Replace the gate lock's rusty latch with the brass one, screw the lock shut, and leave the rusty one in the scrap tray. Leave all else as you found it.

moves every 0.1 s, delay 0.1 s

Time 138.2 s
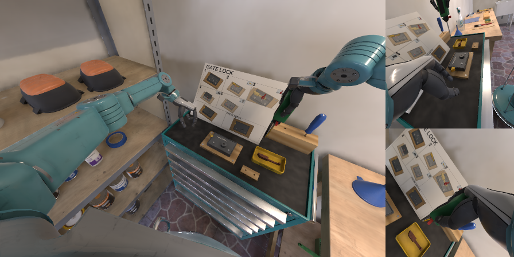C547 R590574345502600498526501597034t528521624i523572625m506568625e620519257 L496613363505591458401500488013t515473625i516434625m506457574e440560319

R550493524500505498500
R542497532500506497500
R533501536500507497500
R522508530501506498500
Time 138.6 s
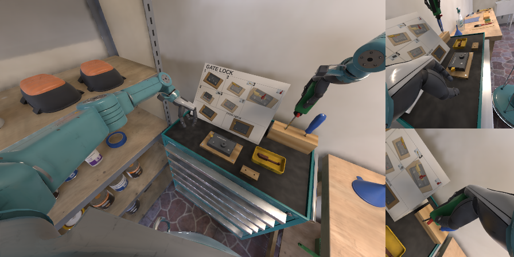C547 R610572355504600497533501594034t528521624i523572625m506568625e615522264 L496613363505591458401500488013t515473625i516434625m506457574e440560320

R513512519501504498500e487507516
R506512509e493504508
R501509503
hold
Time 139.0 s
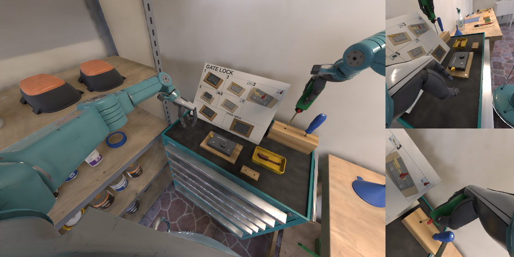C547 R616576363505600497537500593034t528521624i523572625m506568625e612525269 L496613363505591458401500488013t515473625i516434625m506457574e440560320

R499501500
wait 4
R499498500
hold
Rt500526492
hold
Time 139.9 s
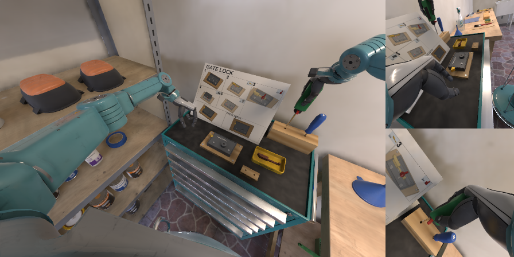C547 R616577363506600498537500593034t528521624i523572625m506568625e612525269 L496613363505591458401500488013t515473625i516434625m506457574e440560319

hold
R500500499
R499501499
R500503499t497526493i499484496m500491496
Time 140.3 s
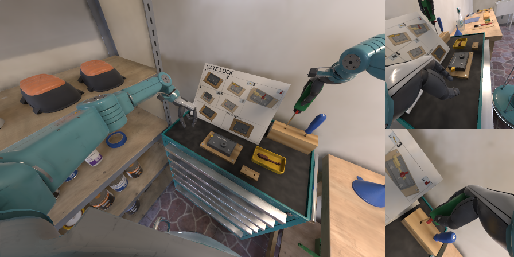C547 R616577363506600498537500593034t530521624i523572625m506567625e612525268 L496613363505591458401500488013t515473625i516434625m506457574e440560319

R500504500
R500504500
R499503500
R499504500t497525493i499485496
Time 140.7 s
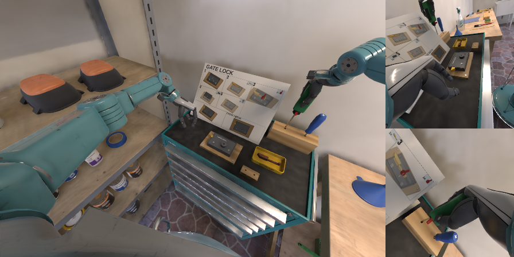C547 R616579363506600498537500593034t530521624i523572625m506567625e612526269 L496613363505591458401500488013t515473625i516434625m506457574e440560319

R500504500
R500504500
R500504499500501501500
R500504499
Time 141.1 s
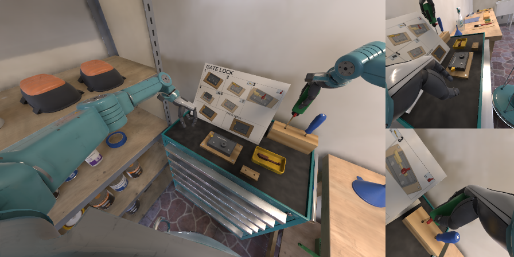C547 R616582363506600498537500593034t529521624i523572625m506567625e612527269 L496613363505591458401500488013t515473625i516434625m506457574e440560319

R499503500500500500500
R499502500
hold
hold
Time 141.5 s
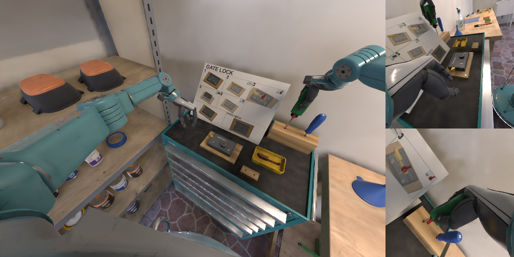C547 R615583363506600497538500593034t529521624i522572625m506567625e613528269 L496613363505591458401500488013t515473625i516434625m506457574e440560319

hold
R500504500
R500511500
R500520500
R500525500t496526493
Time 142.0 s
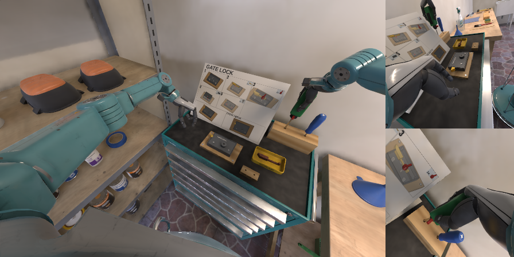C547 R616587363506600497538500593034t529521624i523572625m506567625e613530269 L496613363505591458401500488013t515473625i516434625m506457574e440560320

R500523500
R499516500e499505502
R499507499e500501500
Re500498500
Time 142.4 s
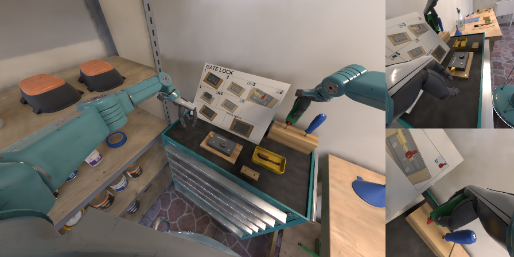C547 R615595363505600497538500593034t528521624i523572625m506568625e612533270 L496613363505591458401500488013t515473625i516434625m506457574e440560320

R500499500
hold
hold
hold
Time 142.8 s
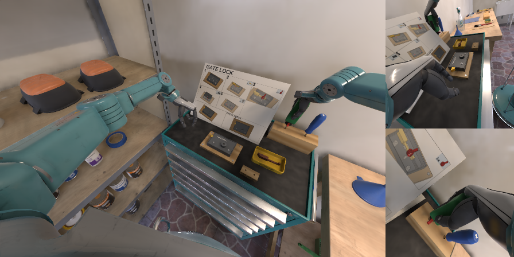C547 R615596363505600498538500593034t528521624i523572625m506568625e612533270 L496613363505591458401500488013t515473625i516434625m506457574e440560319

R500500500t498520496i500488498m500492497
R500501500t499507499i500496499m500497499
Rt500499500i500501500m500501500
Ri499501500m500501500
Rt500499500i500502500m500502500
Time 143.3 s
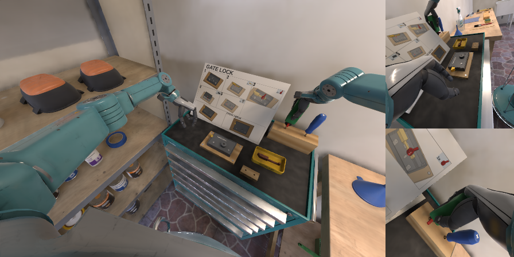C547 R615596363505600498538500593038t529518624i522574626m506569625e612533270 L496613363505591458401500488013t515473625i516434625m506457574e440560320

Rt500498500i500502500m500502500
Rt498495500i500506500m500507500
R500499499t492492500i500509500m500512500
R500493499t490494500i501507500
R500483500t491497500i501503500
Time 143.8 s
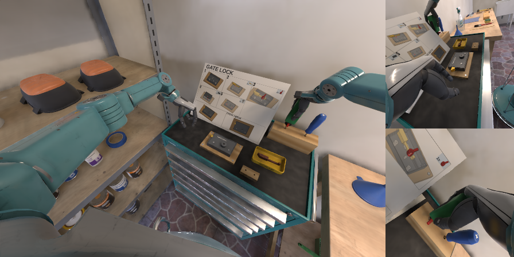C547 R615595363505600498538500593052t524513624i523581626m506579625e613532270 L496613363505591458401500488013t515473625i516434625m506457574e440560320

R500469500t494499500i501500500
R500457500t496500500 L500498501t500502499i499497500
R500450499 L502492502t500508499i499492500
R499448496t499498500i500502500m500503500e498476496 L505485504t500513500i499486501
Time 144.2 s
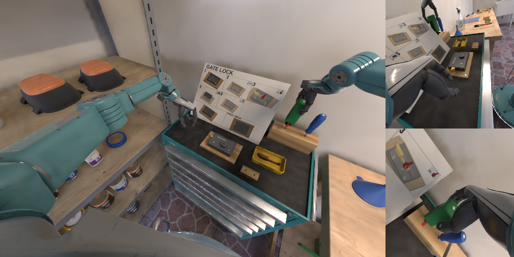C547 R615581363506600498538500593056t516511624i524583626m506582625e613526268 L496612363505591458401500488014t515474624i515432625m506457574e441559320

R496454486t499492500i500508500m500508500e504475488 L507479507t500515500i500485500
R494462476t499488500i500511500m500512500e511478479 L507475508
R492472466e517482471 L507477507
R490479461t500495500 L505484505
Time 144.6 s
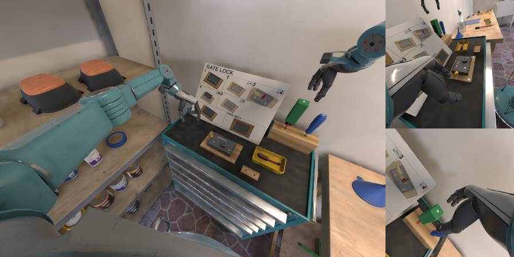C547 R614563355506600498538500593074t515502624i524592626m506592625e617517260 L499603366505591458401500488037t515489624i515417625m506457574e446553321

R491486467 L503492502
R494492478
R497497490
R499499497
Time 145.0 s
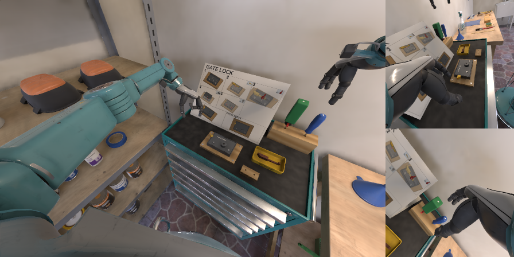C547 R611558344506600498538500593080t515499624i524594626m506595625e621515252 L500600367505591458401500488039t515490624i515416625m506457574e448552321

hold
L500500500
hold
hold
hold
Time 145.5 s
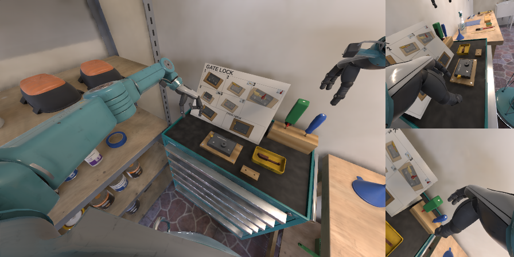C547 R610557343505600498538500593079t515499624i524594626m506595625e621515252 L500600367505591458401500488039t515490624i515416625m506457574e448552321

hold
R500501500
hold
hold
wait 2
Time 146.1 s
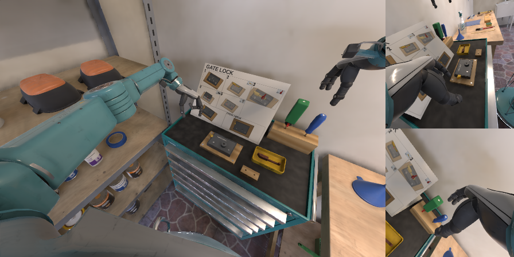C547 R610558343505600498538500593079t515499624i524594626m506595625e621515252 L500600367505591458401500488039t515490624i515416625m506457574e448552321

hold
hold
hold
hold
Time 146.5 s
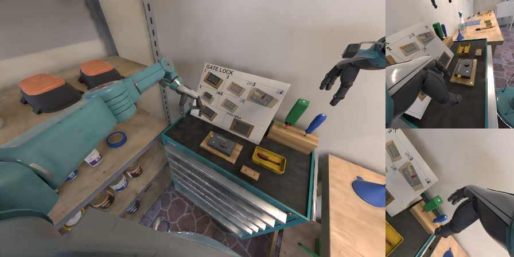C547 R610558343505600498538500593079t515499624i524594626m506595625e621515252 L500600367505591458401500488039t515490624i515416625m506457574e448552321

hold
hold
hold
hold
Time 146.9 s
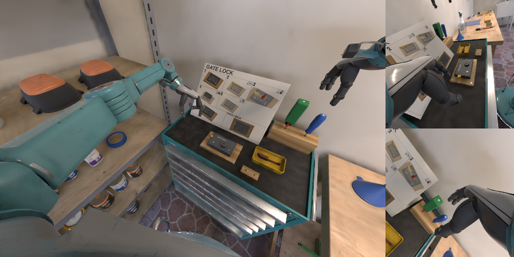C547 R610558343505600498538500593079t515499624i524594626m506595625e621515252 L500600367505591458401500488039t515490624i515416625m506457574e448552321

done
